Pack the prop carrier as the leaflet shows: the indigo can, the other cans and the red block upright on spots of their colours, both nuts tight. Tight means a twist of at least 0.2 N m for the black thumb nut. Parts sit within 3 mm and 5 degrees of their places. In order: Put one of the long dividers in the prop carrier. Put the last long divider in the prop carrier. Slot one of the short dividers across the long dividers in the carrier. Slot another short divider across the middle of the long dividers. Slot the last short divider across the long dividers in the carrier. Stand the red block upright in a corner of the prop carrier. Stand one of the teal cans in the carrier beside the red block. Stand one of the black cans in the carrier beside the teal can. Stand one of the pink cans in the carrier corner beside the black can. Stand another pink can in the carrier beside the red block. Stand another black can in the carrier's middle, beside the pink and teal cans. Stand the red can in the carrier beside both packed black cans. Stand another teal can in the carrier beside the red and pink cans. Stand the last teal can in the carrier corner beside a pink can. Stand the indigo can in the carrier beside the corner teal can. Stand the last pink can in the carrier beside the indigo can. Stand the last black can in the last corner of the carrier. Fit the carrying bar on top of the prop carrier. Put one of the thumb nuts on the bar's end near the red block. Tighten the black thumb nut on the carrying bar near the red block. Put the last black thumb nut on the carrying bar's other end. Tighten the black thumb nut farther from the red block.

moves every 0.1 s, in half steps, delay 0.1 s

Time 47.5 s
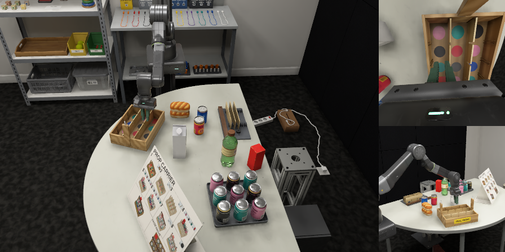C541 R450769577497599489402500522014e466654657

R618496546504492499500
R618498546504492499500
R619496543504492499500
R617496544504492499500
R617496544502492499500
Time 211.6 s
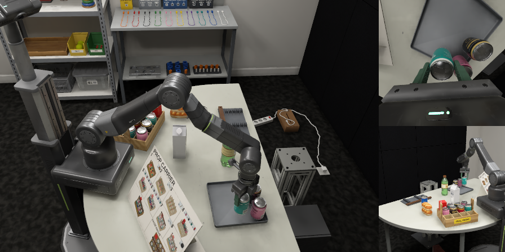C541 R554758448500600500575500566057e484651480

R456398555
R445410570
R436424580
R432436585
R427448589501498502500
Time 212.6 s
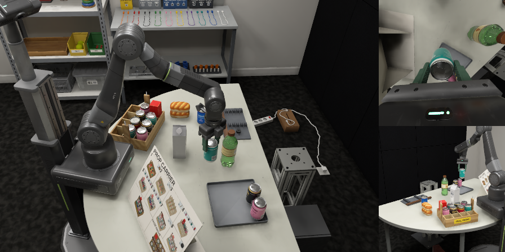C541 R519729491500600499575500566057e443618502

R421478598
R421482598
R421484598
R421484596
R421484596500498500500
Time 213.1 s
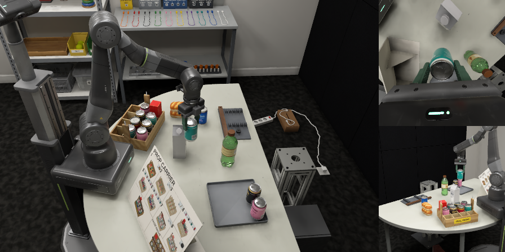C541 R498724517500600499575500566057e423612507

R421486598
R421486598
R421486598
R421486598
R421486596503498501500
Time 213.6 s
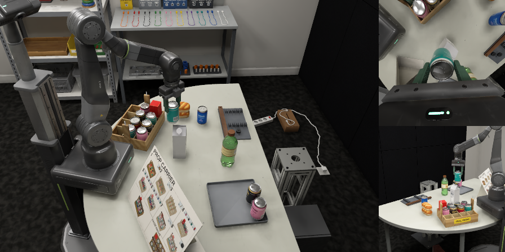C541 R477720544501600499574501567057e410610507

R421486598
R421488598
R421492598
R422496600
R422500600
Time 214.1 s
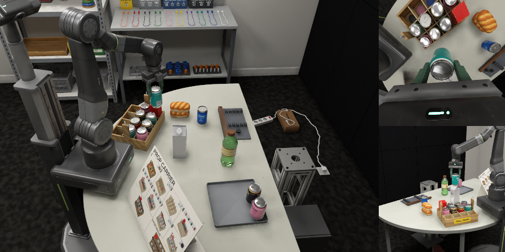C541 R454718573501600499574500568057e406610510

R421504598
R423512597
R423520597
R424532595501498502500
R427544589
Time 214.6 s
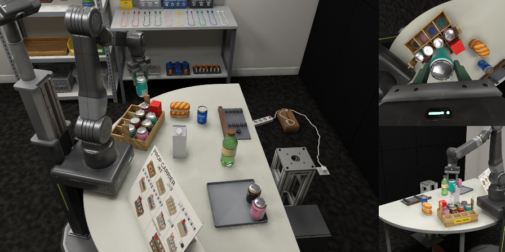C541 R435723596500600499573500568057e406613525

R436562580
R448576567
R464584546
R478582527
R490562512
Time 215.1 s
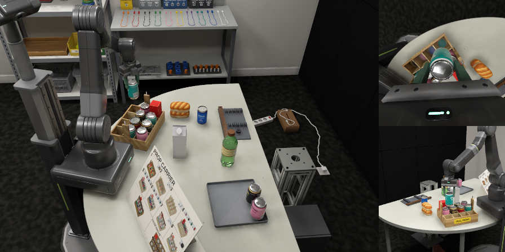C541 R422745612500600499573501568057e403621547

R498538505
R500516500
hold
R501500497
hold
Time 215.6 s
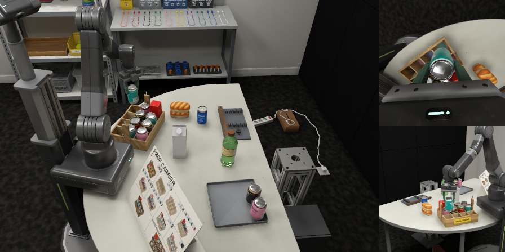C541 R422749612500600499573501568057e403623551

R501500497
R501508497
R501520497
R501538497
R500552496
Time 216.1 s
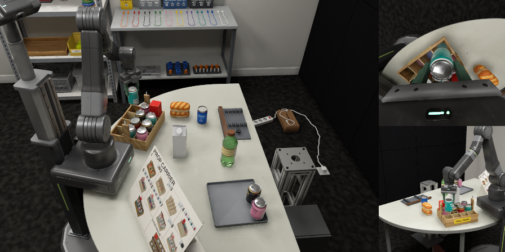C541 R422755612500600499573501568057e403625555

R501550497
R501538497
R501530497
R501532497502500499500
R501542497
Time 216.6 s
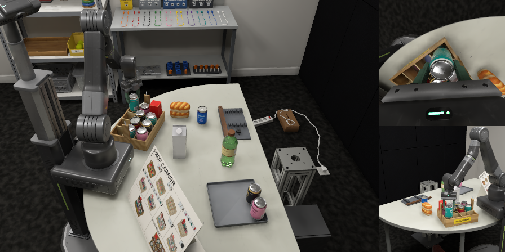C541 R422767612500600500573500568057e404630563

R501550497
R501544497
R499530498
R499520498
R501514497
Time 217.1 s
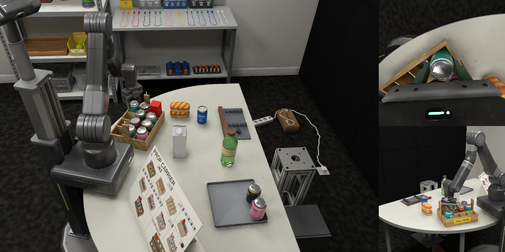C541 R422776612500600500573500568057e404636570

R501506497
hold
hold
R501498497
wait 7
R501498497500500500510
R501498497500500500508
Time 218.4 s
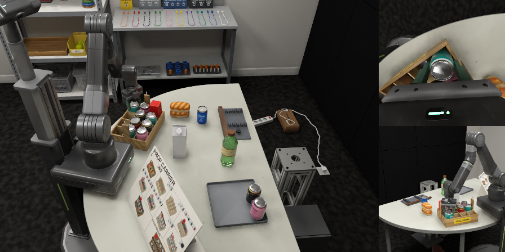C541 R422777612500600500573500568059e404637571

hold
hold
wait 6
R501500497
R502500495
hold
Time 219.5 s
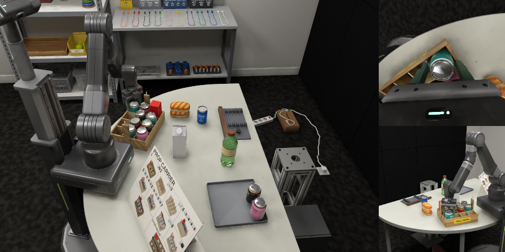C541 R422777612500600500573500568065e404637571

hold
hold
R502488499
R502472499
R502444499
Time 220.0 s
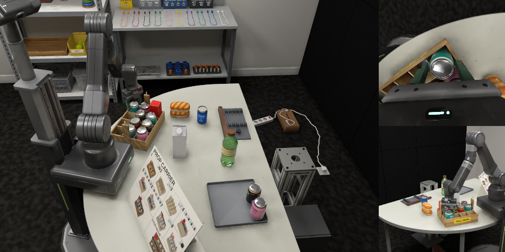C541 R422772612500600500573500568065e404635569

R501416497
R503394497
R508390499
R526404496
R547426495498500501503
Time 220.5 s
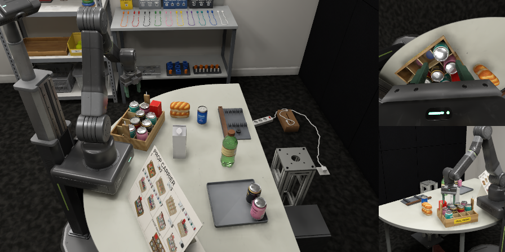C541 R425748612500600500573500568065e404622550

R575450495
R600470492
R616492491500502500500
R624508490500502500503
R627520491
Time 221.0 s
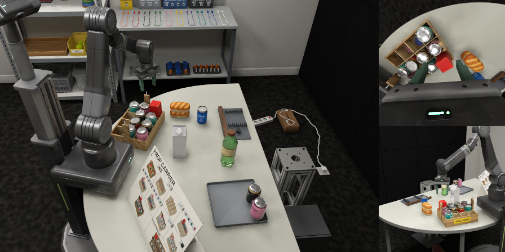C541 R455742610499600500574501567070e417623549

R625528492
R622534490501502497500
R622538490501502497503
R622538490
R622538490
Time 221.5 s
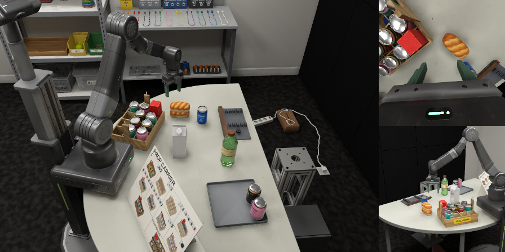C541 R489752608499600500574501567073e436633556

R621538491499502498500
R619538492
R608534492
R592528493501500497503
R564520495
